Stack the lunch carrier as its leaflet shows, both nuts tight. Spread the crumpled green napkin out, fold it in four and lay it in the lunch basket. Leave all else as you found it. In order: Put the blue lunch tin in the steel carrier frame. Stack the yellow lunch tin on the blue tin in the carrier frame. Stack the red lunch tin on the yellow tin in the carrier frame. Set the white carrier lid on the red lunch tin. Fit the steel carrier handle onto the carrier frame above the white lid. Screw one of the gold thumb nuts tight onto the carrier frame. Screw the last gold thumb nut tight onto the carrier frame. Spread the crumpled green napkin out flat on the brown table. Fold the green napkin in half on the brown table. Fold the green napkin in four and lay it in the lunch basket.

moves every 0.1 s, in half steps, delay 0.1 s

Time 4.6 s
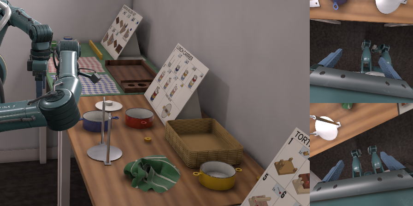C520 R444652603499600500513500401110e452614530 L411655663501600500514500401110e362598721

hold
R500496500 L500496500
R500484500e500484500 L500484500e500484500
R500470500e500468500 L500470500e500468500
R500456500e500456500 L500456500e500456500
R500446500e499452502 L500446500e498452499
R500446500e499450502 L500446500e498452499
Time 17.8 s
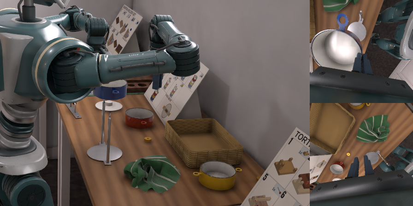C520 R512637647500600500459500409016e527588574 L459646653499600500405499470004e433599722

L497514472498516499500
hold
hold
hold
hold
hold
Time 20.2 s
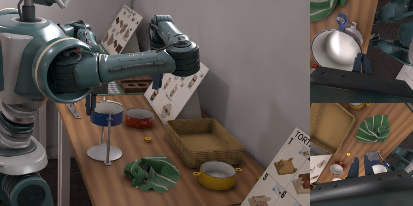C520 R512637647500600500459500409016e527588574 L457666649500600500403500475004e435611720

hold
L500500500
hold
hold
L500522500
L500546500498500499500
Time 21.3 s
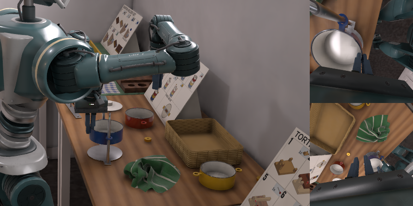C520 R512637647500600500459500409016e527588574 L457688649500600500403499475005e433623719

L502558501
L500544500
L501530498500500500512
L500516500
hold
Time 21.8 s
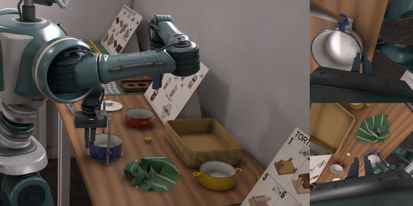C520 R512637647500600500459500409016e527588574 L458698649500600500403500475016e432629718

hold
L500500500
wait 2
R517512490500518500500 L500470500e507476504
R536526476500538500500 L499436502500498500500
R557542459500560500500 L499404509500486500500
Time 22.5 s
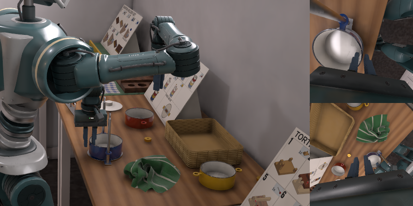C520 R515639645500600500448500415016e527589571 L458692649500600499403500475016e432624719

R568552449500574500500 L496390524500470500500
R578558444500584500500 L492398552501444498500
R582560442500588500500 L485426579503420499500
R582560442500588500500e494518448 L483472601502410501500
R581558441500588500500 L481508608500414500500
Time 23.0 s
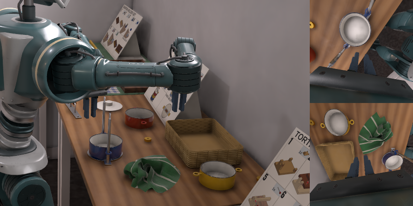C520 R535654631499600500404499471016e527596556 L455671664501600500429501429016e420615730

R582558442500588500500 L485522591500432500500
R581560441498588499500 L489518563502454501500e436498524
R581562441498588499500 L496510531502478501500e473494508
R582560442501588498500
R582560442501588498500
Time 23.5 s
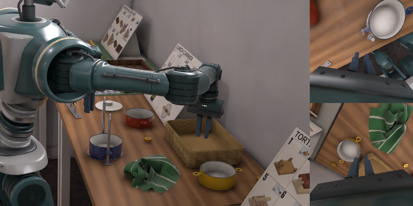C520 R556669616499600500412500548016e526601548 L452675678500600501459501409016e405615736

R579558443500588500500 L500500500500500500500
R574554446500582500500
R563546456501570498500
R547534466501552498500
R529522478500532500500
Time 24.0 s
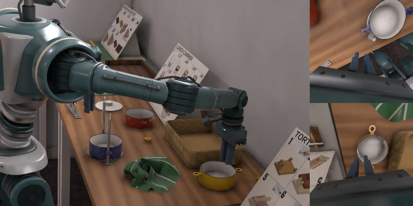C520 R573682603500600500461499592016e526607549 L453675678500600501459501409016e405615736

R516510491498516499500
R507504497
hold
hold
hold
R489520498
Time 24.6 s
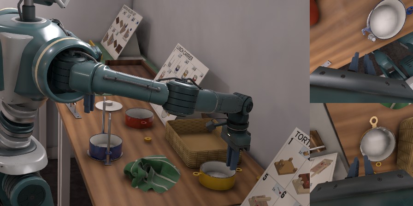C520 R576684602500600500468500595016e526608550 L452675678500600501459501409016e405615736

R480542494502502501500
R481556492
R492554494
R497550501
R500540500
